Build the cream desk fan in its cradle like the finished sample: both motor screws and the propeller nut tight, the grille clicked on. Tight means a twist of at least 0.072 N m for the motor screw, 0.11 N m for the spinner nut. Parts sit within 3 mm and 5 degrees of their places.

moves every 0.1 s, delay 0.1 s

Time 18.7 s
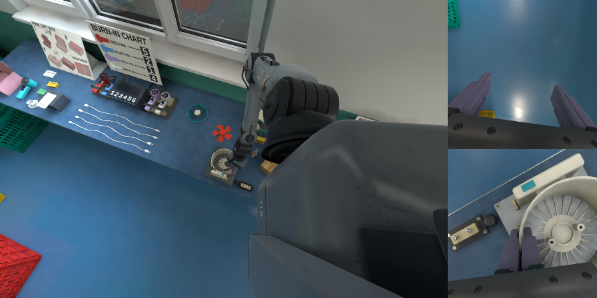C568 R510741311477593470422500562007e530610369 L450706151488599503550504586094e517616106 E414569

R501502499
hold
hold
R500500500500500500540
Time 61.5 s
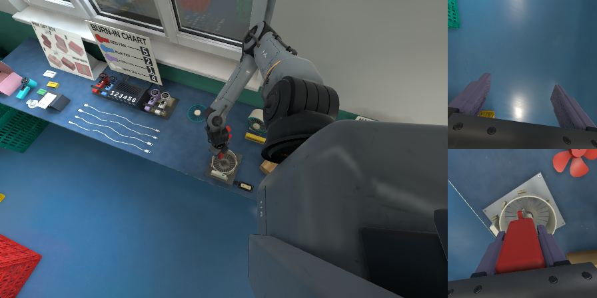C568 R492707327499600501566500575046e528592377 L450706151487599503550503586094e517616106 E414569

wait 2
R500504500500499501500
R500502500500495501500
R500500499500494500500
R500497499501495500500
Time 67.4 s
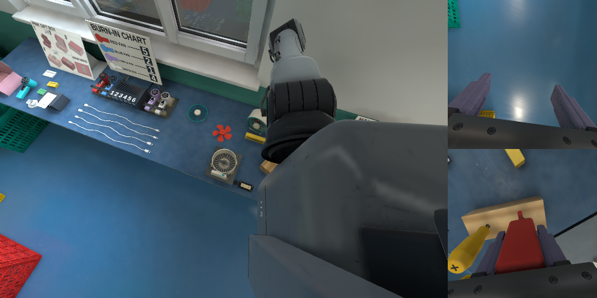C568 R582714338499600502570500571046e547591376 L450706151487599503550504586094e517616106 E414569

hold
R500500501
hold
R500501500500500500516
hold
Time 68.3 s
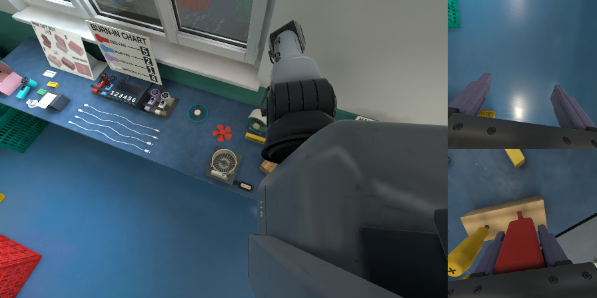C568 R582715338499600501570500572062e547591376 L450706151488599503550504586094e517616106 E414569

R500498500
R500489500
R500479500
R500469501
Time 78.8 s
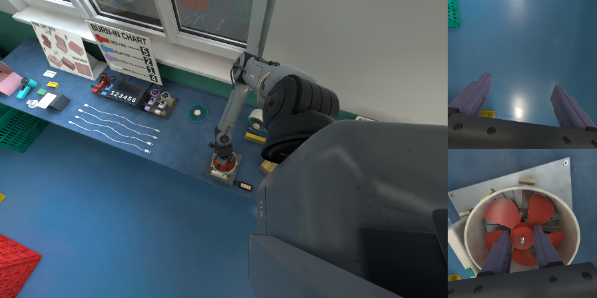C569 R499743321500600500542500591036e521613365 L450709148488599503551504586094e517620103 E414569

hold
hold
R500494500
R500484500
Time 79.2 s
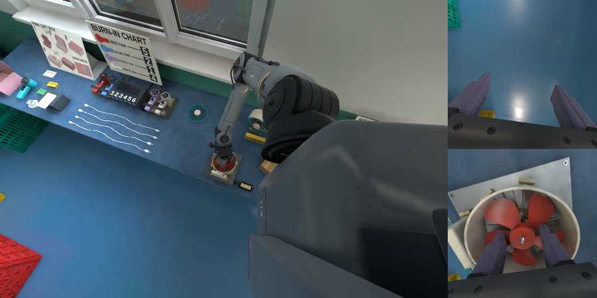C569 R500743321500600500542500591052e521612365 L450709148488599503551504586094e517620103 E414569

R502475496
R506470490500499500500
R514470476
R524472461500498500500
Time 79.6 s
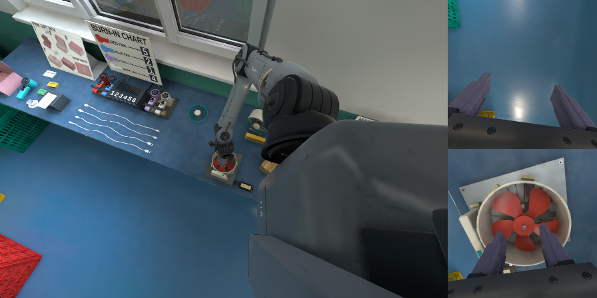C569 R501731318499600500541500591052e523606369 L450710148488599503551503586094e517619103 E414569

R530488451
R530511450500498500500
R524529460500498500500
R515539474
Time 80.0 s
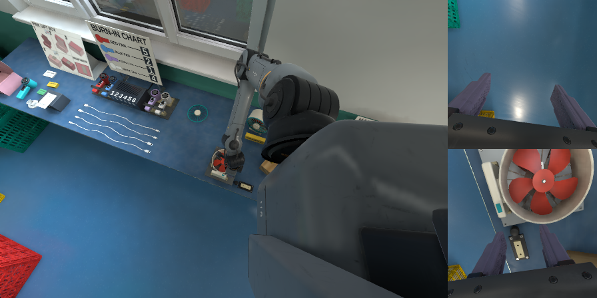C569 R514730298499600500538501592052e524617362 L450710148488599503551504586094e517620103 E414569

R508537487500499500500
R504528494
R502516498
Re495503497
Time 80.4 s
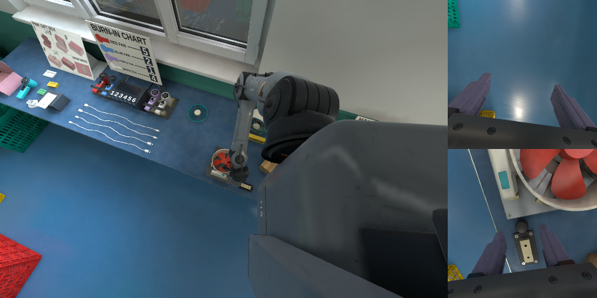C569 R517744292500600500537500593052e523626355 L450709148488599503551504586094e517620103 E414569

hold
hold
R501502500
R501512499
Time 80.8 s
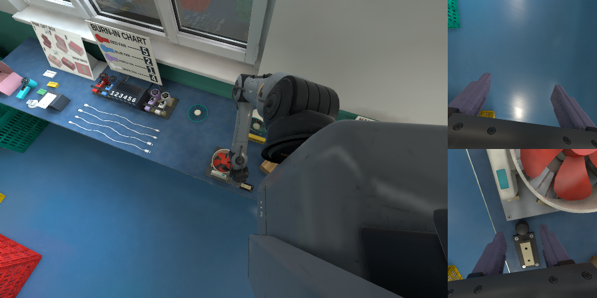C568 R516741295499600500537500593052e521622358 L450706151487599503550504586094e517616106 E414569

R500522499500499499500
R501523498
R500518499
R501510501
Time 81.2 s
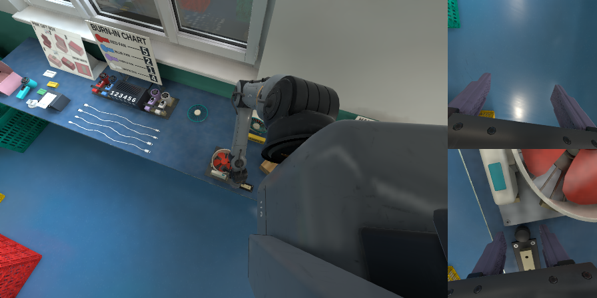C568 R516750295500600500536500593052e520627354 L450706151487599503550504586094e517616106 E414569

hold
hold
hold
R499500500500500500460
R499500500500500500460
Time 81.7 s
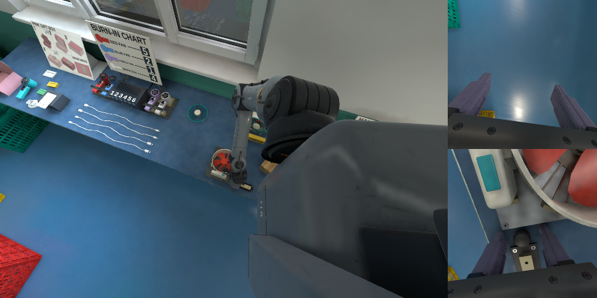C568 R516752295500600500536500593052e520627353 L450706151487599503550504586094e517616106 E414569

R500500500500500500460
hold
hold
R500500500500500500460
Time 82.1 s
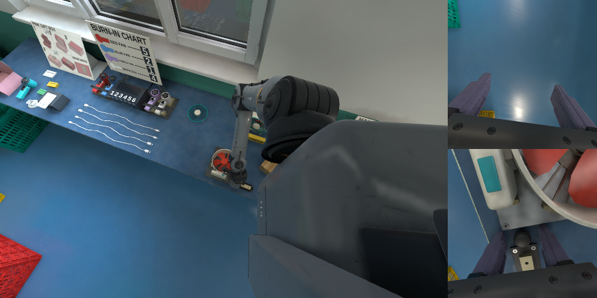C568 R516752295500600500536500593037e520627353 L450706151488599503550504586094e517616106 E414569

R500500500500500500470
hold
R500494500
R499484500
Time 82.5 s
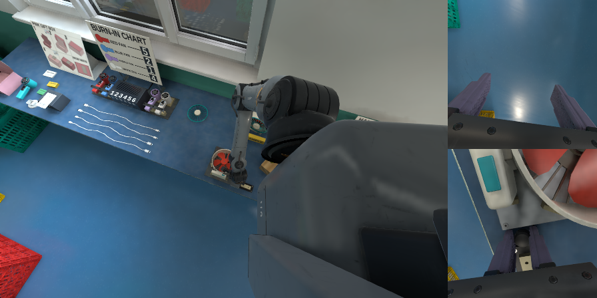C568 R516751295500600500536500593024e520627354 L450706151488599503550504586094e517616106 E414569

R497470504
R494457510
R489451519
R483450528
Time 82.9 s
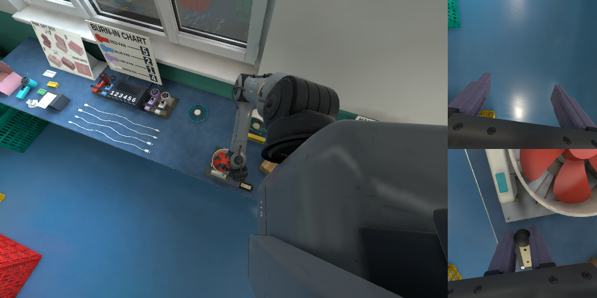C568 R514736298500600500536500593024e521616364 L450706151488599503550503586094e517616106 E414569

R477460537
R472478546
R472499546
R476517539
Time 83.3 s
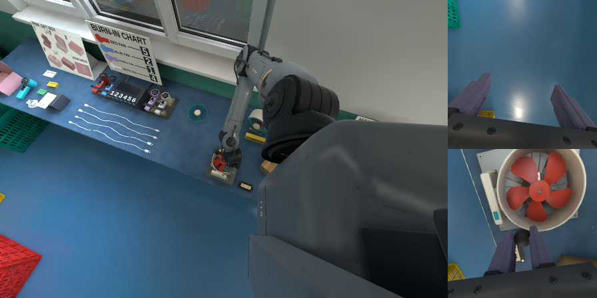C568 R504722315500600500536500593024e522602373 L450706151487599503550503586094e517616106 E414569

R484525525
R493524511
R499517502
hold
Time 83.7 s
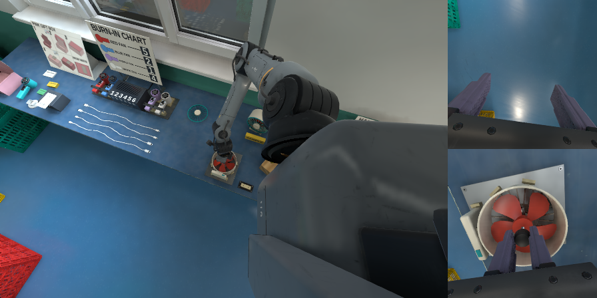C568 R498732325501600500536500593024e521605371 L450706151487599503550504586094e517616106 E414569

R500501500
hold
hold
R500501500
R499503500
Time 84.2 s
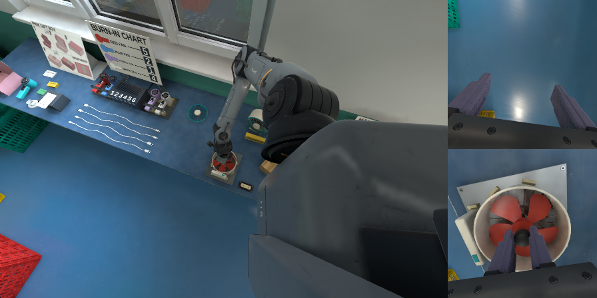C568 R498733324500600500536500593024e521605371 L450706151488599503550504586094e517616106 E414569

R499505500
R500505500
R500504500
R500504500
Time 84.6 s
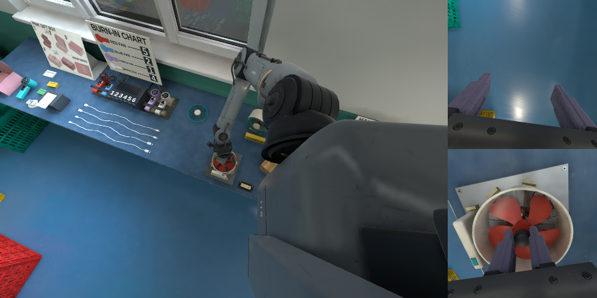C568 R498735324501600500536500593024e520607370 L450706151487599503550504586094e517616106 E414569

R500503500
hold
hold
R500501501500523500500
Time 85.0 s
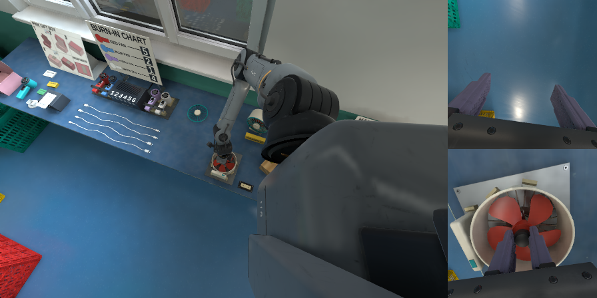C568 R498736324500600500536500593024e520607369 L450706151487599503550504586094e517616106 E414569

R500501501500547500500
R501501501501556500500
R501501501501556500500e506503499
R501501501500556499500
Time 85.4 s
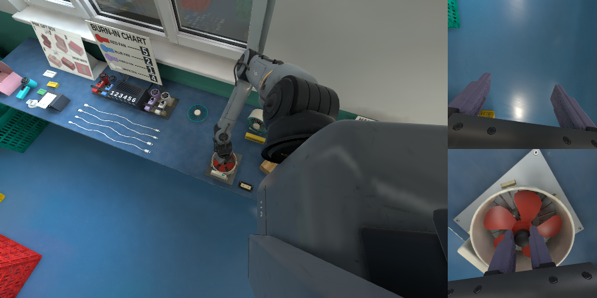C568 R498736325500600500586500551024e524608369 L450706151488599503550504586094e517616106 E414569

R501501500500556499500
R500501500501557500500
R501501500501556499500
R500501499500556499500
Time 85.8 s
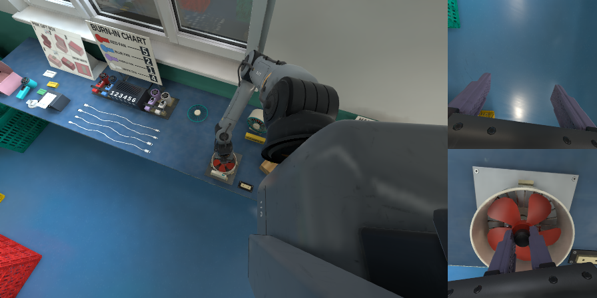C568 R499736325500600500595500469024e528610369 L450706151488599503550503586094e517616106 E414569

R500501499500556500500
R500501499500556500500
R500501499500556500500
R499501499500556500500e508504497
